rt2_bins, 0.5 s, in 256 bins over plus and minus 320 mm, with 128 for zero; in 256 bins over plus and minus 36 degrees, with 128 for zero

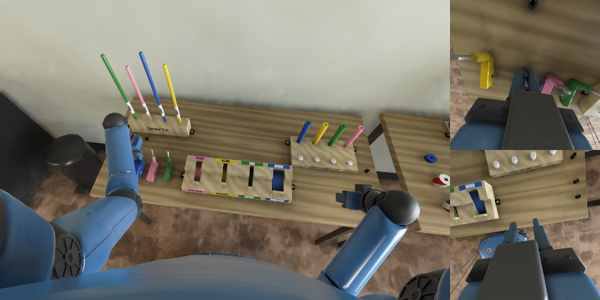R 378 -349 188, 41 1 -91, 1 -100 0, 34. L 525 432 51, 0 0 -100, 0 -100 0, 14. Base. Camera 98 8 872, 52 6 -85, 11 -99 0

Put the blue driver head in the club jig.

0 128 128 128 128 128 128 162 117 107 148 127 120 128 255 128 128 128
